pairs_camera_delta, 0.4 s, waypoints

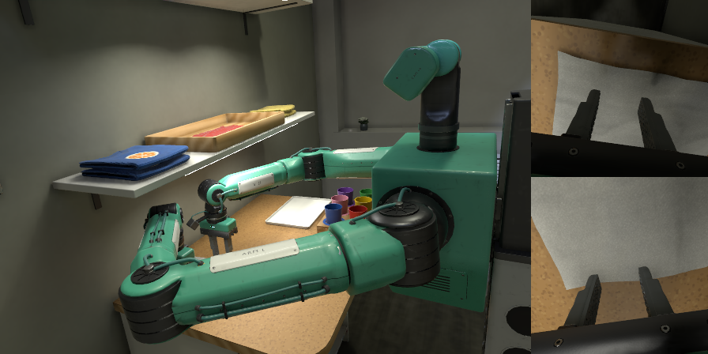R -135 243 1120, 11 95 30, -86 -6 50, 43. L -231 303 962, 11 95 29, -87 -5 50, 43. Base. Camera 601, -10 -95 -30

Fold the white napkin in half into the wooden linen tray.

R: position x=-37 y=+11 z=+28 rotation rx=-0.3 ry=-0.6 rz=+0.3 | L: position x=-37 y=+12 z=+27 rotation rx=+0.1 ry=-0.2 rz=+0.3 | base forward=+0 left=+0 turn_left=+0.0
